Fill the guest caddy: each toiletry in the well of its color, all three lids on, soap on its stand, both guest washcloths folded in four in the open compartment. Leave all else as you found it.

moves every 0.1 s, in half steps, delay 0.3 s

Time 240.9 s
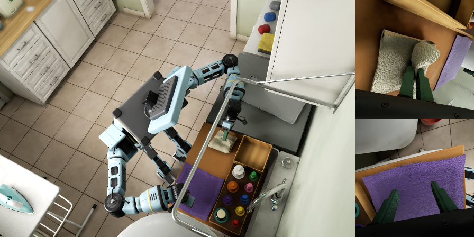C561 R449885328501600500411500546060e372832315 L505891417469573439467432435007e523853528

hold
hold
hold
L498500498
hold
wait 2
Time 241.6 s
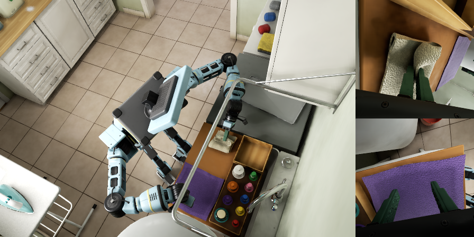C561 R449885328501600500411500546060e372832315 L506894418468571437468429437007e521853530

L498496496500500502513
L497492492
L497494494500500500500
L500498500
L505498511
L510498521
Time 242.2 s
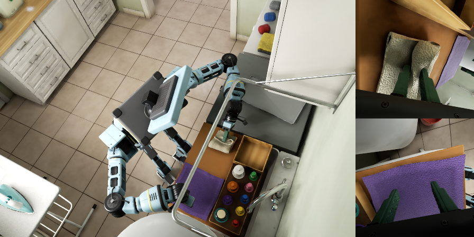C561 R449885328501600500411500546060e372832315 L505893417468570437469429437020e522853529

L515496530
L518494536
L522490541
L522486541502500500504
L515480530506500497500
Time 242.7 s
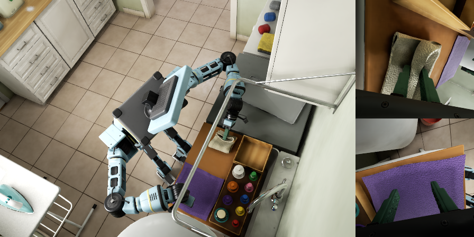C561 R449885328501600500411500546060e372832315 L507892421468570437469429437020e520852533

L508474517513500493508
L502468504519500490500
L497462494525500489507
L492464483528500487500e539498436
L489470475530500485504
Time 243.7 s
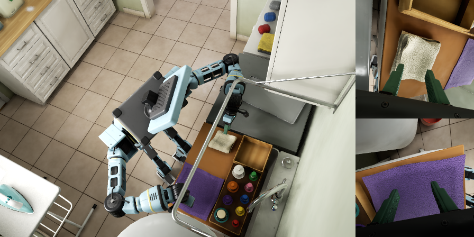C561 R449885328500600500411500546060e372832315 L509879425480590462460457419041e526847521

L487498476517500492504
L492500483513500493500
L493500487509500495500
hold
hold
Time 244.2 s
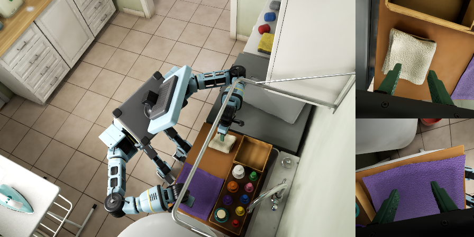C561 R449885328500600500411500546060e372832315 L505878417491598484456481412050e532845497

hold
hold
L498506496504500498500
L495512491508500497500
L492520485511500495500e500496464
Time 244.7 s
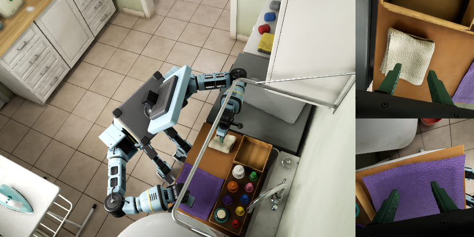C561 R449885328501600500411500546060e372832315 L504878415494599487456486411050e533844492

L490526481515500492497e499492454
L486530478519500490500e495500435
L485532474521500488497e492500429
L486534478521500488500e489490434
L492528483517500490500e490478450
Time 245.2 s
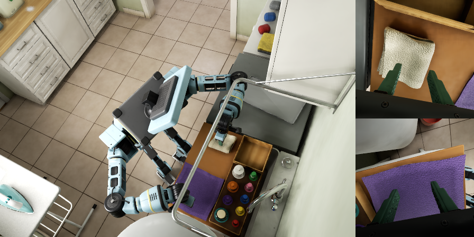C561 R449885328500600500411500546060e372832315 L503882412497600496456495411049e533844484

L493528489513500493500e492488465
L495526491506500497500
L498528496504500498500
L498530498
L500528500
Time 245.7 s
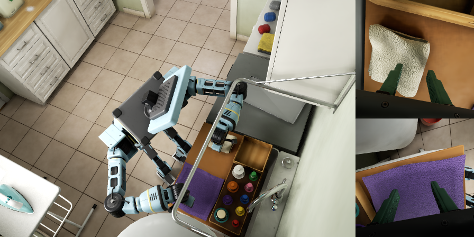C561 R449885328501600500411500546060e372832315 L500891407507599514456515411046e530841469

L500524500502500498500
L500514500
L500506500500500500496
L502506502500500500500
L502506502502500500495
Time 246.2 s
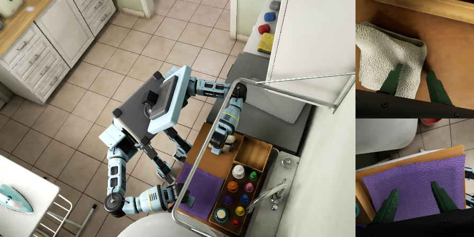C561 R449884328501600500411500546060e372832315 L499898406508598516456518412046e530845466

L502506504
L502506502502500498496
L502504504504500498500e500492498
L502506502504500498495e500488498
L502506504504500498500e498492496
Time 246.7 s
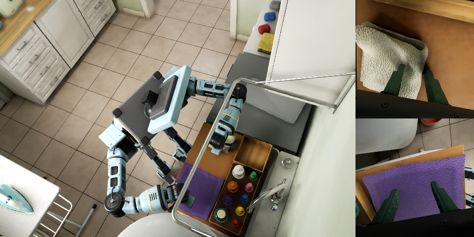C561 R449884328501600500411501546060e372832315 L500898407509598518457520412038e530845466

L502504502504500498496
L502506504504500498500
L502506504504500496495e498488496
L502506504506500497500e495480489
L502506504508500497495e495480489
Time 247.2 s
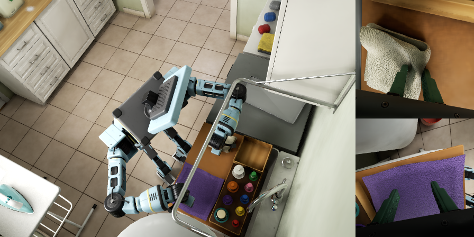C561 R449884328501600500411501546060e372832315 L500898408511597523457525413027e529842464

L503506506508500497500
L503506506506500499494e497486494
hold
L504506504502500500494
hold
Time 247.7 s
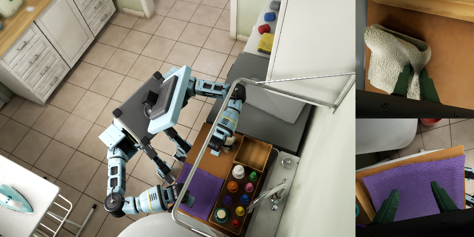C561 R449884328501600500411501546060e372832315 L501898409514595528458532415020e528838461

L504508504500500498495
hold
hold
hold
L505496507500500502496
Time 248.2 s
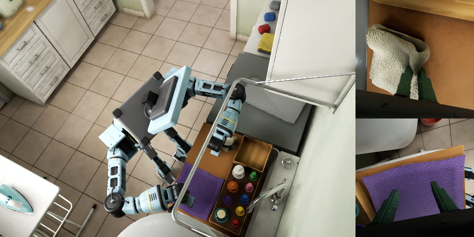C561 R449884328501600500411501546060e372832315 L500897409514594530458534416013e527836460

L507484509498500504504
L507476509494500503504
L505466509492500503504
L505458507492500503500
L505458509491500505504
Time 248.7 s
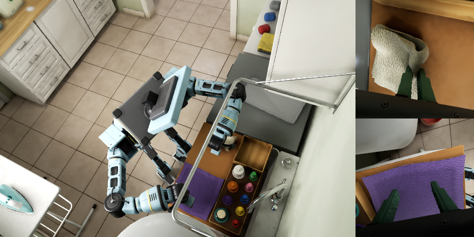C561 R449885328501600500411500546060e372832315 L501895410514595529458532415011e528835462

L505454509487500507500
L505448511485500508500
L505444511483500510500
L505442507483500508500e503478545
L504438502485500506500e500476534
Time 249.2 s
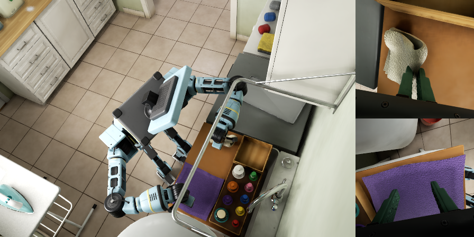C561 R449885328501600500411500546060e372832315 L502885412510597520456522413009e530831471

L502434498487500507500e497476524
L502438496489500507500e496476518
L502446496491500505500
L502458496494500503500
L502472496496500504500
